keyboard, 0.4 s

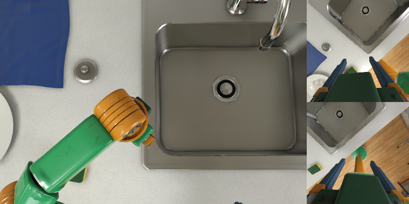R 177 602 -120, 0 100 0, 71 0 -70, 80. L -44 649 62, 1 100 3, 73 1 -68, 72. Camera 1781, -1 99 17, 100 1 0

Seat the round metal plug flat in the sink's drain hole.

R> a1 L> a41 f40 w35 i9 q10 l4 x8
